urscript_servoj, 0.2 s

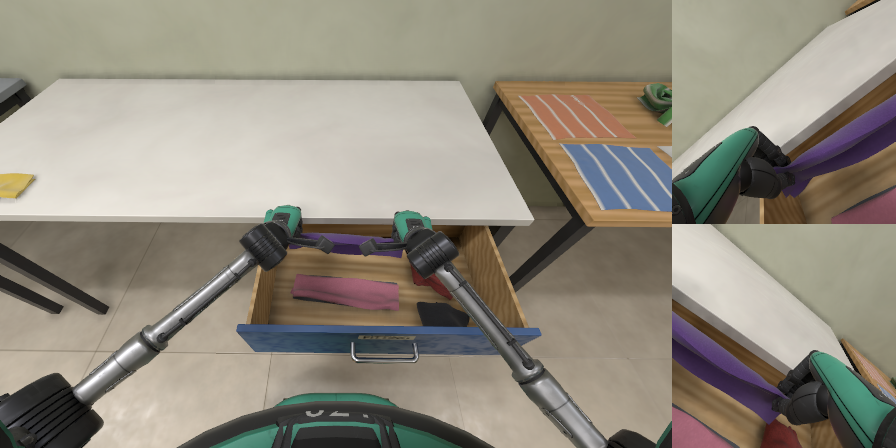R joints 4 22 -27 108 -10 -57 41, 485 -147 802, 21 -1 -98, 98 -5 21, 0, tips 16 35 126, 21 51 126, 3 50 127, -12 47 122, -28 49 110. L joints 16 27 -42 103 -8 -57 50, 502 98 800, 22 -1 -98, -97 5 -22, 0, tips 15 -38 125, 22 -52 126, 1 -51 127, -12 -47 122, -28 -49 109. Torso joints 310. Base. Head 0 49. Camera 104 0 1359, 61 0 -79, 0 -100 0
servoj([0.0636, 0.3805, -0.4670, 1.8841, -0.1809, -0.9999, 0.7160]) # right
rq_move(255) # right
set_thumb([0.016, 0.035, 0.126]) # right
set_index([0.021, 0.051, 0.126]) # right
set_middle([0.003, 0.050, 0.127]) # right
set_ring([-0.012, 0.047, 0.122]) # right
set_little([-0.028, 0.049, 0.110]) # right
servoj([0.2773, 0.4641, -0.7273, 1.7912, -0.1343, -0.9945, 0.8702]) # left
rq_move(255) # left
set_thumb([0.015, -0.038, 0.125]) # left
set_index([0.022, -0.052, 0.126]) # left
set_middle([0.001, -0.051, 0.127]) # left
set_ring([-0.012, -0.047, 0.122]) # left
set_little([-0.028, -0.049, 0.109]) # left
set_torso([0.310])
set_base([0.000, 0.000, 0.0000])
set_head([0.0010, 0.8500])

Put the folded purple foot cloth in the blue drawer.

servoj([0.0479, 0.3635, -0.4714, 1.8238, -0.2483, -0.9110, 0.7526]) # right
set_thumb([0.021, 0.079, 0.102]) # right
set_index([0.018, 0.026, 0.114]) # right
set_middle([0.005, 0.036, 0.119]) # right
set_ring([-0.012, 0.046, 0.122]) # right
servoj([0.2655, 0.4416, -0.7327, 1.7250, -0.1970, -0.9216, 0.9034]) # left
set_thumb([0.021, -0.080, 0.102]) # left
set_index([0.018, -0.028, 0.114]) # left
set_middle([0.006, -0.036, 0.119]) # left
